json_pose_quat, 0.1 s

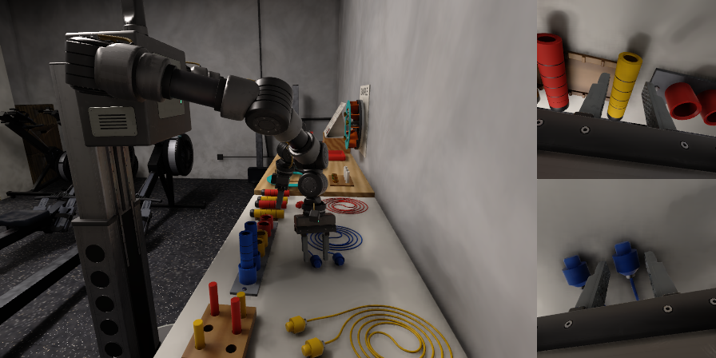R 555 -131 27, 3 -21 -98, -99 -15 0, 46. L 445 204 69, -17 1 -98, -9 -100 0, 42. Base. Camera 473 -924 474, -6 96 -26, 100 5 -2
{"right": {"position": [0.555, -0.131, 0.027], "rotation": [0.068, 0.754, -0.648, 0.080], "gripper": 0.046}, "left": {"position": [0.445, 0.204, 0.069], "rotation": [0.002, -0.995, 0.045, 0.087], "gripper": 0.042}, "base": [0.000, 0.000, 0.000]}

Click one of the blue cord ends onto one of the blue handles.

{"right": {"position": [0.555, -0.131, 0.018], "gripper": 0.009}}
